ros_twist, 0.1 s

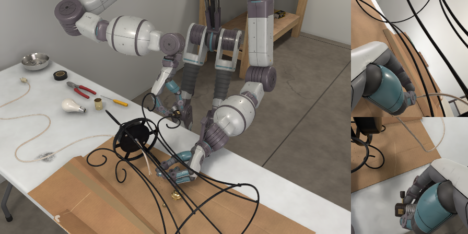R 532 49 855, 7 56 -83, 52 -73 -44, 20, tips 22 37 153, 30 78 154, 6 78 154. L 807 113 803, 56 -82 -11, -81 -57 10, 0, tips 22 -50 150, 26 -66 152, 8 -54 90. Camera 1541 467 1667, -73 -30 -61, -38 92 0

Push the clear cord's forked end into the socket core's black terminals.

right_twist: {linear: {x: 0.000, y: -0.002, z: 0.000}, angular: {x: 0.00, y: 0.00, z: 0.00}}
right_gripper: {position: 0.006}
right_thumb: {thumb_x: 0.000, thumb_y: 0.000, thumb_z: 0.000}
right_index: {index_x: 0.000, index_y: 0.000, index_z: 0.000}
right_middle: {middle_x: 0.000, middle_y: 0.000, middle_z: 0.000}
left_twist: {linear: {x: 0.040, y: -0.050, z: 0.004}, angular: {x: 0.00, y: 0.00, z: 0.00}}
left_gripper: {position: 0.000}
left_thumb: {thumb_x: 0.000, thumb_y: 0.000, thumb_z: 0.000}
left_index: {index_x: 0.000, index_y: 0.000, index_z: 0.000}
left_middle: {middle_x: 0.000, middle_y: 0.000, middle_z: 0.000}
